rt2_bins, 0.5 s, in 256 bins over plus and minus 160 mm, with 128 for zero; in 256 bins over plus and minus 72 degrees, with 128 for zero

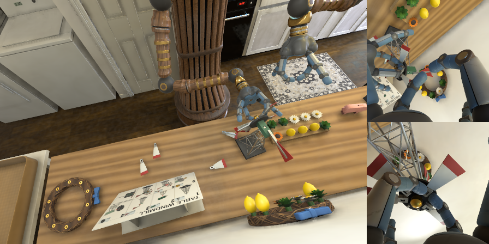R 729 97 1023, 99 11 -2, -3 40 92, 12, tips 0 -16 163, 134 0 165, 0 16 163, -134 0 166. L 649 238 1151, 64 -1 -77, -2 100 -3, 13, tips 0 16 163, 146 0 157, 0 -16 163, -146 0 158. Base. Camera 1043 -287 1754, -47 2 -88, 20 97 -9

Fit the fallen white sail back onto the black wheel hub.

0 110 126 125 129 131 129 238 128 128 128 133 128 124 128 128 128 122 128 124 128 128 128 128 128 128 239 128 128 128 128 128 128 128 128 128 128 128 128 128 128 128
